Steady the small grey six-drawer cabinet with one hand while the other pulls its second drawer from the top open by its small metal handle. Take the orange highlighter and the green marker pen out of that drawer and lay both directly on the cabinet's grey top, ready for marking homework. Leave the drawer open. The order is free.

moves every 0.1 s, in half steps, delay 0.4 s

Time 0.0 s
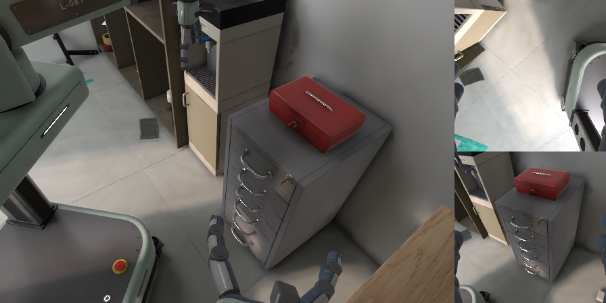C549 R517587286529532590594507467126t500425646i512574647m488574647e476567242 L479611445500600500483500401126t500575645i512426647m488426647e460553429

R500498500 L500498500
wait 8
R499502502t500501500i500499500m500499500 L501498498t500499500i500501500m500501500
R497514517499498495500t500512500i500488500m500488500 L508498491503504499500t500488500i500512500m500512500
R492528537495496488500 L517496482507506500500i500512500m500512500
R489548563492492477500t500511499i500489499m500489499 L528494472512512500500t500489500i500511500m500511500
R486562584489490471500t500507499i500490499m500490499 L536492465514514499500t500493499i500511499m500511499
R483572597486488464500t500506500i500489500m500489500 L541492461519518499500t500494500i500511500m500511500
R482576603484486460500t500506500i500488500m500488500 L544492456520520498500t500494500i500511500m500511500
R481576600483486458500t500506500i500488500m500488500 L544492456523522497500t500494500i500512499m500512499
R482574598484484456500t500507500i500488500m500488500 L544492456523524497500t500493500i500512495m500512495
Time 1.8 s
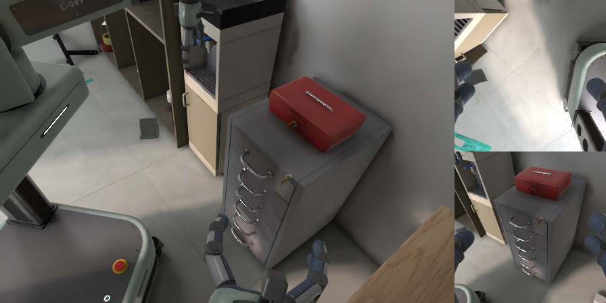C549 R516590290530532590595502468107t500437646i512561647m488561647e475570245 L481611443500600503481503402108t500563646i512438647m488438647e461553426

R482572596484486456500t500508500i500488500m500488500 L544492456524524498500t500492500i500512491m500512491
R483570594484486456500t500509500i500488500m500488500 L543492458524524498500t500491499i500513485m500513485
R482568591484486456500t500509500i500488500m500488500 L541494457524524498500t500491496i500511488m500511488
R483566589483484458500t500509500i500488500m500488500 L540494459523524497500t500491493i500511493m500511493
R484566588483484458500t500509500i500495500m500495500 L540494459523524497500t500491490i500510498m500510498
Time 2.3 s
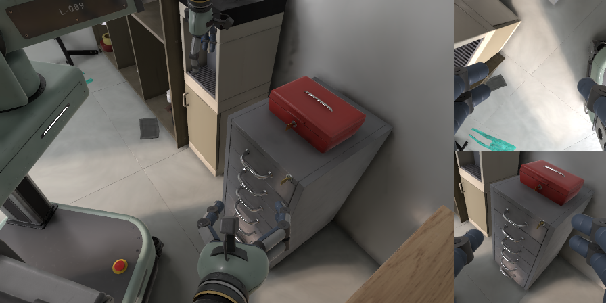C549 R513605310530533589594474478081t500446646i512545647m488545647e471581262 L490610435503599516468516407082t500554646i512456645m488456645e466553414

R486568589483484458500t500511500i500495500m500495500 L540494459524524498500t500487487
R487570590484486456500t500512500 L542494460524524498500t500489490
R492570590484486456500t500501500i500499500m500499500 L540494459524524498500t500491494i500505500m500505500
R496572590484486456500t500509498i500491498m500491498 L543496458523524497500t500494498
R501574593484484456500t500505500i500499500m500499500 L543496458523524497500t500495500
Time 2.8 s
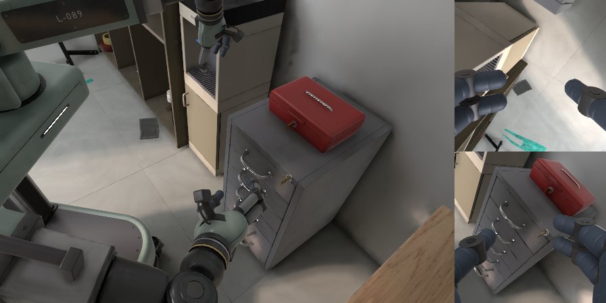C549 R510619328531534589583445492052t500459646i512529647m488529647e467591277 L498609427508595531453531417049t500540639i512473631m488473631e470554400

R510578594483484458500t500511498i500493499m500493499 L544498456522522499500t500495501i500500499m500500499
R519582594483486458500t500501501i500503501m500503501 L544500456523522500500t500494499i500502499m500502499
R533582591485486459500 L543504458522520499500t500496500i500501500m500501500
R542580582485488461500 L538506462520518498500t500497498i500503499m500503499
R547568566489490468500t500499500 L529512470515516497500t500493497i500506498m500506498
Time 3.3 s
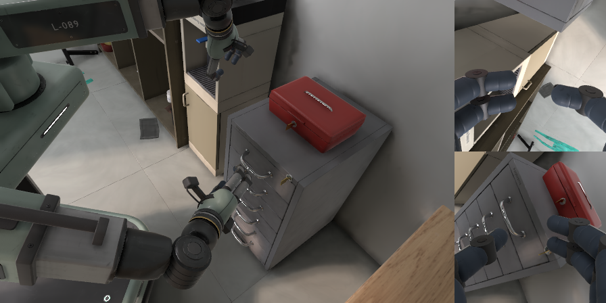C549 R509633346532534588564423507034t500471645i512523646m488523646e466602292 L507608420516588544442544432029t500526629i512481631m488481631e472556388

R545554549491492476500 L519516479512512500500t500499500i500499500m500499500
R531532530 L511514488507508500500
L506508494t500503502
Li500498501m500498501
R502500501498500499500
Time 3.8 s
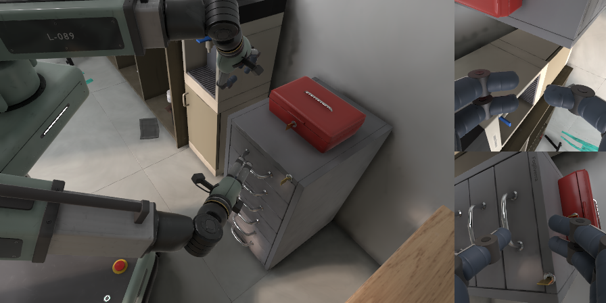C549 R515649364533535588539410520035t500473646i512525647m488525647e473616306 L515609412523581554434554447019t500519628i512483630m488483630e476560378

hold
hold
hold
hold
R499496497
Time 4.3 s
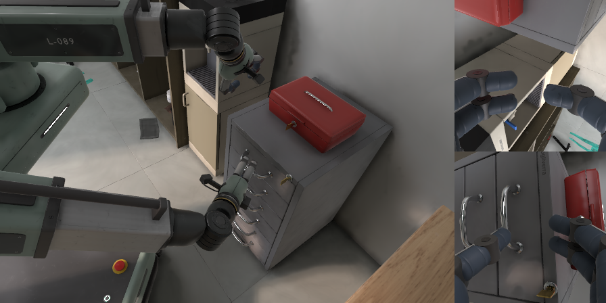C549 R519654367533535587533409524036t500473645i512525647m488525647e477620309 L516610411525579556432555451022t500520629i512481630m488481630e476562376

L500496500
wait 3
L498500499
R500506500e500508500 L498506499e498508499
R500518500e500520500 L500518500e498520499
R500534500e500538500 L500534500e500536500
R500550500e500554500 L500550500e500552500
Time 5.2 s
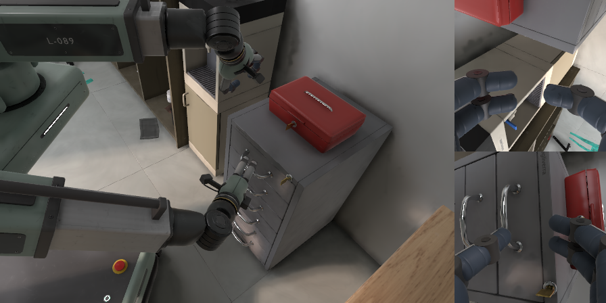C549 R519653367534535587533409524036t500473645i512525647m488525647e477620309 L516610411525579556432555451022t500520629i512481631m488481631e476562376

R500564500e500566500 L500564500e500564500
R500572500e500574500 L501572498e500572500
R500572500e500574500 L501572498e500572500
R500570500e500570500 L501568498e500568500
R500560500e500562500 L498560499e498560499
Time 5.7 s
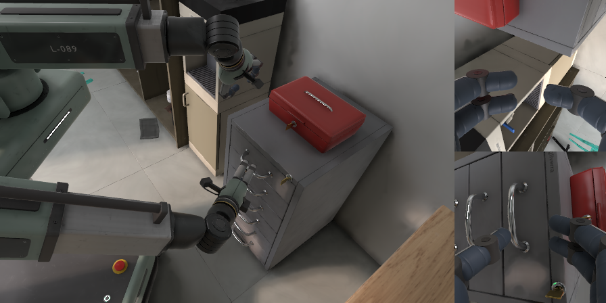C549 R519658367534535587533409524036t500473645i512525647m488525647e477624309 L516615411525579556432555451022t500520629i512481631m488481631e476567376

R500554500e500558500 L498554499e497556501
R500556500e500560500 L498558499e497558501
R500556500e500560500 L500556500e499560502
R500560500e500564500 L500560500e500562500
R500558500e498562499 L500558500e499560502
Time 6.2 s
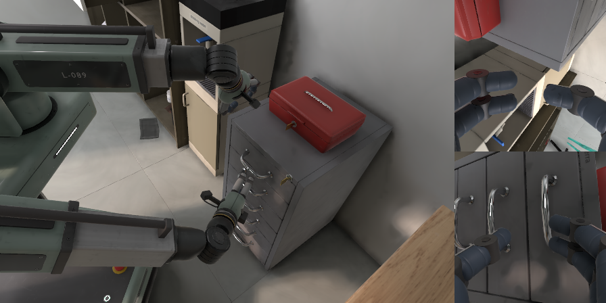C549 R519672367534535587533409524036t500473645i512525647m488525647e477638309 L516629411525579556432555451022t500520629i512481631m488481631e476580376

R500550500e498554499 L500550500e500554500
R499536497e498540499 L500536500e500540500
hold
hold
R500500500
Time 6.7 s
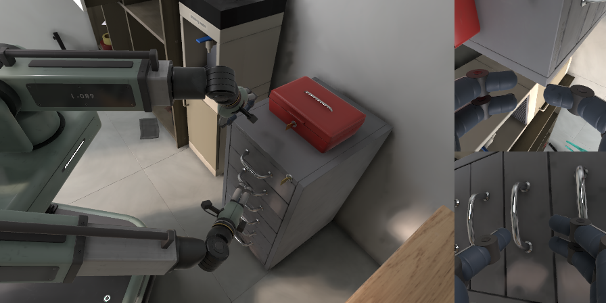C549 R519684367534535587533409524036t500473645i512525647m488525647e477650310 L516641411525579556432555451022t500520629i512481631m488481631e476592376

hold
hold
hold
R507506516 L503510502
R513514533 L506522506
R521524556 L510536510
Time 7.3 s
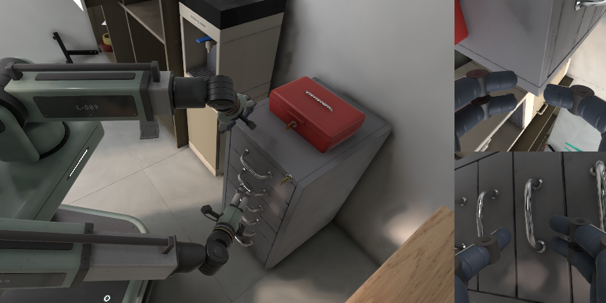C549 R519688367534535587533409524036t500473645i512525647m488525647e477655309 L516645411525579556432555451022t500520629i512481631m488481631e476597376

R524530570 L512542511
R526532571 L512542511
R523528564 L510538510
R520522553 L508534509
R515516541 L508528507
R510510527 L506518506
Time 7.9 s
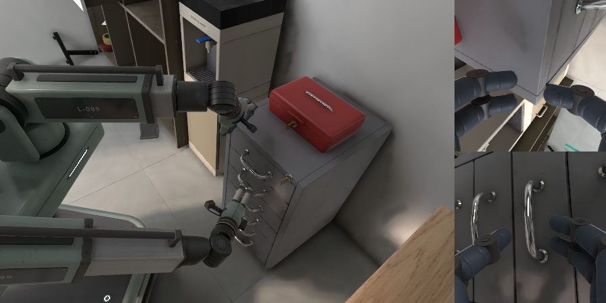C549 R522691374533535587533409524036t500473645i512525647m488525647e480658315 L517650412525579556432555451022t500520629i512481631m488481631e477601377

hold
L502506501
Li500500502
Li500500503
hold
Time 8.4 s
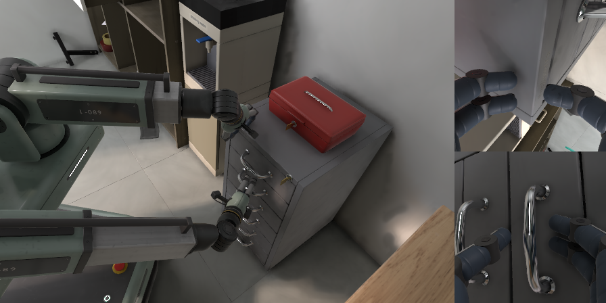C549 R526696385533535587533409524036t500473645i512525647m488525647e484662324 L519656414525579556433556451022t500520629i512481629m488481631e479606378

Rt500505500i500495500m500495500
Li500500503
Rt500505500i500495500m500495500 Li500500504
Rt500505500i500495500m500495500
Rt500505500i500495500m500495500
Rt500505500i500495500m500495500 Li500499504
Rt500505500i500495500m500495500
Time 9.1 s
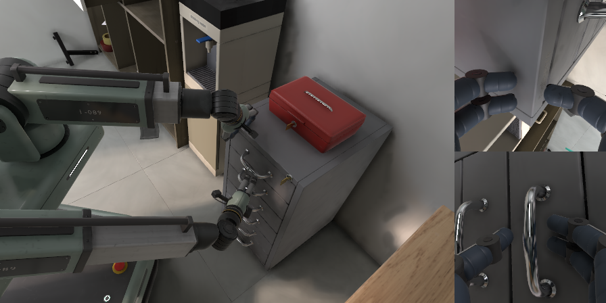C549 R526696385534535587533409524029t500476645i512523647m488523647e485662325 L519656414526579556433556451023t500520629i512481629m488481631e479606378

Rt500505500i500495500m500495500 Li500499504
Rt500505500i500495500m500495500
Rt500505500i500494500m500494500 Li500499504
Rt500505500i500494500m500494500
Rt500505500i500499500m500494500
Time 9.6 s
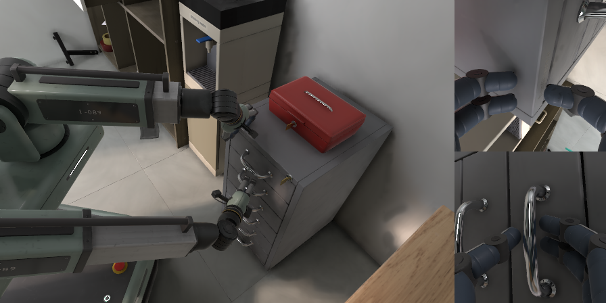C549 R526696385534535587533409524016t500483645i512516647m488516647e485662325 L519656414526579556433556451022t500520629i512481630m488481631e479606378

Rt500499500i500500499m500494500 Li500498504
Rt500512493i500487494m500491495
Rt500525485i500476488m500482489
Rt500533477i500469483m500477484 Li500498505
Rt500531479m500481488
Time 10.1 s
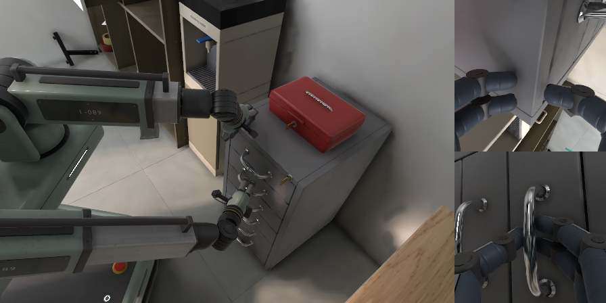C549 R526696385534535587533409524003t500489646i512511648m488508647e485662325 L519656414526579556433556451022t500520629i512481630m488481631e479606378

Rt500529480
hold
Rm500484490
Li500497504
hold
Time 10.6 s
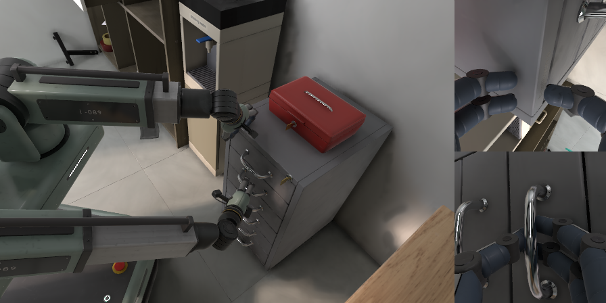C549 R526697385534535587533409524000t500494643i512510646m488498642e485663325 L519656414526579556433556451022t500520629i512481630m488481631e479606378

R496494495i500471483
R486496492
R477498487 Li500496505
R467500481
R457500478t500529480i500471484
R443500467498496503500
R432500458496494507500
R422496448494490515500m500483490
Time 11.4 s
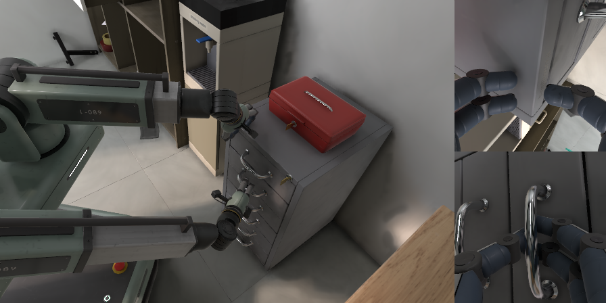C549 R526697385534535587534409523000t500495643i512510647m488498642e484663325 L519656414526579556433556451022t500520629i512481630m488481631e479606378

R414496441491486523500t500521485i500481489m500485492 Li500497504
R406496434490484529500t500522484i500480488m500485491
R403496432488482532500t500523483i500479487m500484490
R401496431487484534500t500524483m500483490
R401496431489484535500
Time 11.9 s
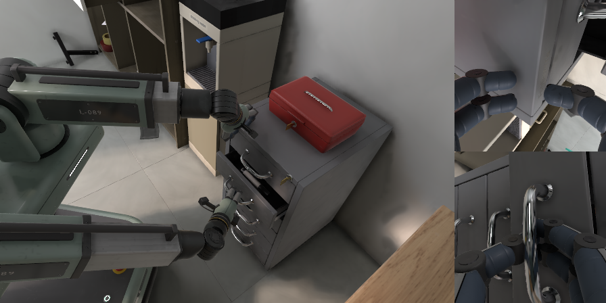C549 R514698378530538587537411526000t500500641i512501644m488497641e476662319 L519656414526579556433556452023t500520629i512480631m488481631e478606378

R401496431489484535500
R401494431491484536500
R403494432491484536500
R403494432492486534500
R405492433497486529500
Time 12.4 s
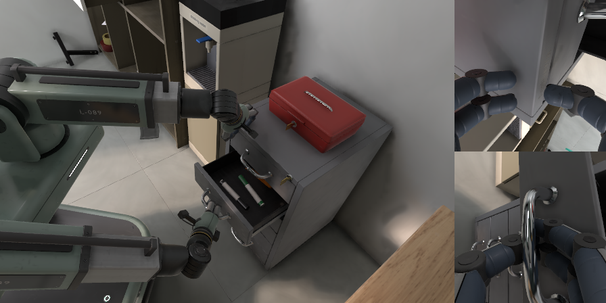C549 R495698365512548587552423536000t500500641i512501644m488496642e468656309 L519656414526579556433556452023t500520629i512480631m488481631e479606378

R406492434502486520500i500478486
R417490443506488513500 Li500498503
R431490451
R448490463
R460490473
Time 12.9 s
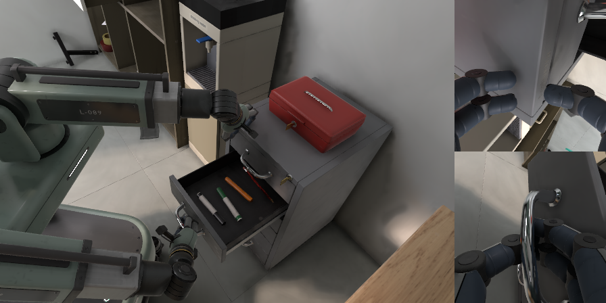C549 R476699352493553585564437544000t500500641i512502644m488496641e460653299 L519656414526579556433556452023t500520629i512480631m488481631e479606378

R475490483
Li500499503
hold
hold
hold
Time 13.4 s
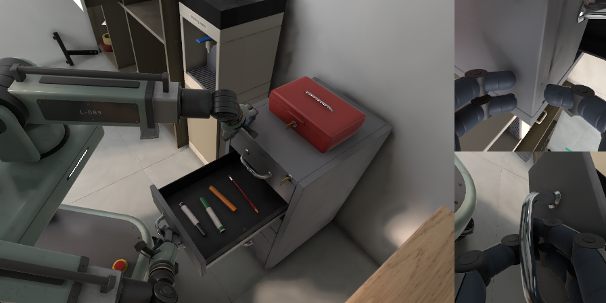C549 R463699343488550586564438545000t500500641i512501644m488496641e451653291 L519656414526579556433556452023t500520629i512480631m488481631e479606378

L491490492t500502500i500496503m500498500
R500490500t500515490i500487492m500493496 L479472481499500502500
Rt500496500i500504499m500510502 L462456457494500503500m500498500
R501488498t500482504i500517502m500522505 L450446434487500506500i500500499
R500488496500498500500t500479505i500519502m500523505 L446454409477496512500i500502498
R503490495500498500500t500478505i500517502m500526506 L449470392469494517500
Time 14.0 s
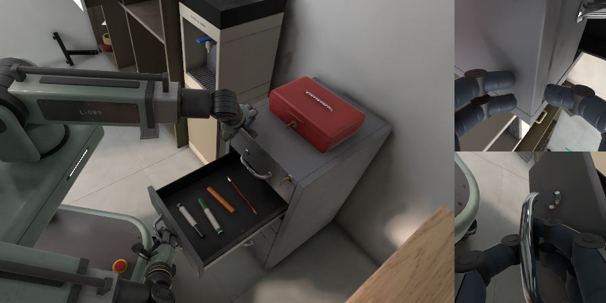C549 R462699342487550586565438545000t500500641i512501644m488496641e450653290 L519656413525579555433556451025t500521629i512479632m488480631e478606378

R505496491t500491502i500508501m500520503 L453490381466494519500i500501498
R507496492t500499500i500501500m500516501 L458506374466496519500
R506494490m500513501 L462524374464498518500
R508490486 L470544381463500516500
R508482474m500506501 L480570394462500510500
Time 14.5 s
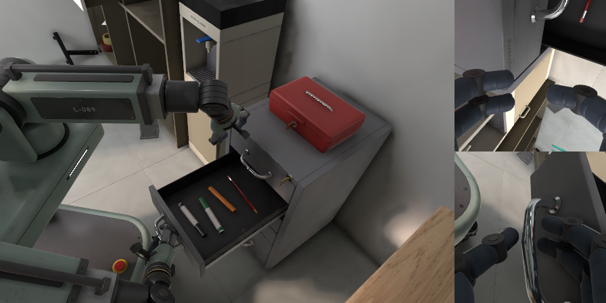C549 R462697342487549586564438546023t500478646i512520647m488516646e450652289 L509648398520587546430545444027t500523629i512478632m488479631e473597372

R507470460m500503501 L494592411463502504500
R501448447502498501500m500500501 L506610434462504499500
R493426440502494504500m500493500 L514620455460506493500
R484408444506490506500m500491499 L520624477458506485500
R477402452507488508500 L523622492458506480500
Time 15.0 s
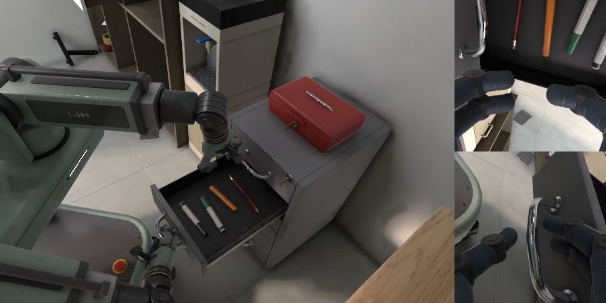C549 R463695339486550586564438546028t500479646i512520647m488528647e450651287 L503656375510597524427523435027t500523629i512479630m488479631e472596363

R475412463507490508500 L523610509461504475500
R478428474505492507500 L525596521467502474500
R486454485 L525578528477500480500
L523562527485500487500
L517540519
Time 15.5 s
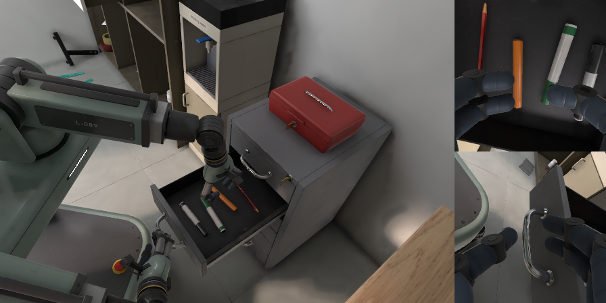C549 R460680328481547586564439547024t500479646i512520647m488521647e450641279 L506680367517599497426510434027t500523629i512479630m488479631e472613368

hold
R500498500
L502500501
hold
hold
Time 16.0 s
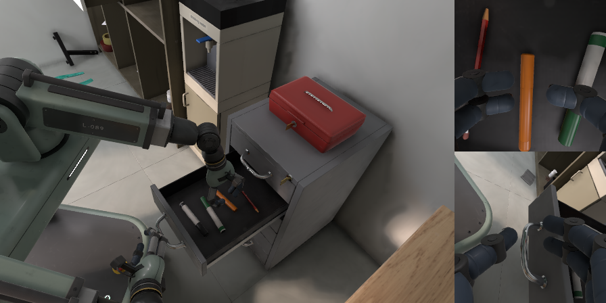C549 R458672326478545586564440548024t500479646i512520647m488520647e449634277 L511694371527595483426509433027t500523629i512479630m488479631e470627379

L502514504
L503528506
L505542507
L503546506
L502542504
L501538503
